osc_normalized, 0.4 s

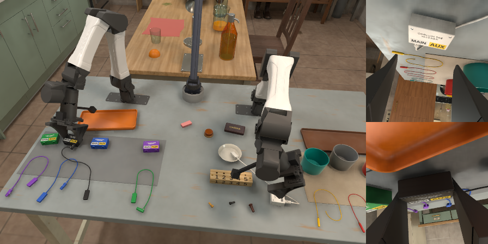R 360 -422 17, 59 -6 -81, 11 99 1, 59. L 486 326 66, 4 60 -80, -100 7 0, 75. Camera 975 104 755, -72 -11 -69, -15 99 0

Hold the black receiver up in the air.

[0.082, 0.048, 0.353, 0.016, -0.028, 0.063, -0.31, 0.000, 0.000, 0.000, 0.000, 0.000, 0.000, -0.98]
